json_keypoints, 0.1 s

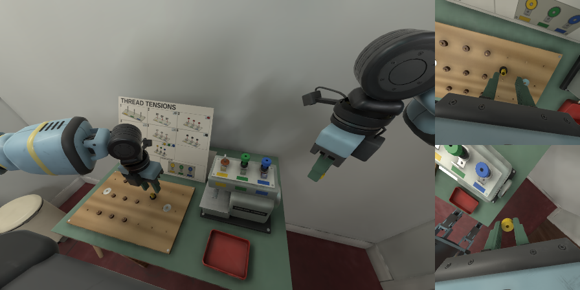R 449 -151 251, 0 -1 -100, 77 -63 0, 25. L 422 305 62, 0 0 -100, 0 -100 0, 35. Base. Head 13 41. Camera 203 19 504, 73 17 -66, 23 -97 0
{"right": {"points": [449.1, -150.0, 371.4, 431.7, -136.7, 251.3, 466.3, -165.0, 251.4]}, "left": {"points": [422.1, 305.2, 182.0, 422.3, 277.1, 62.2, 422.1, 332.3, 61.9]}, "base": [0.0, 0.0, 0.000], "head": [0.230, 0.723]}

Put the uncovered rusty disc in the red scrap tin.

{"right": {"points": [449.4, -150.3, 371.2, 434.4, -138.9, 251.2, 464.1, -163.3, 251.3]}, "left": {"points": [433.4, 273.0, 213.5, 433.5, 244.1, 93.8, 432.0, 299.3, 93.2]}, "base": [0.0, -0.1, 0.000], "head": [0.228, 0.723]}
